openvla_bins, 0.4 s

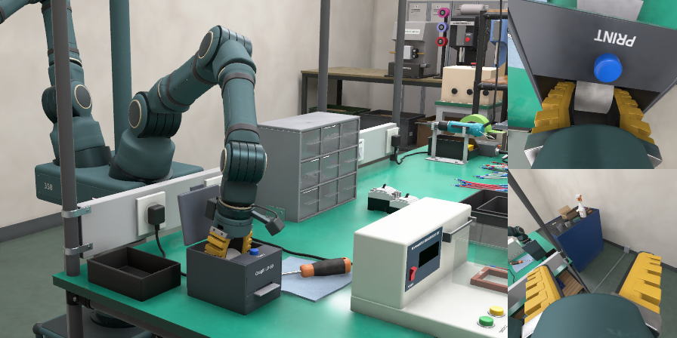R -678 -276 1576, 14 53 -84, -99 6 -13, 87. L -52 169 1257, -17 92 34, -62 17 -77, 43. Camera 517, 1 -97 -23

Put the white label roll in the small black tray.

128 128 128 128 128 128 254 129 95 120 128 128 128 95
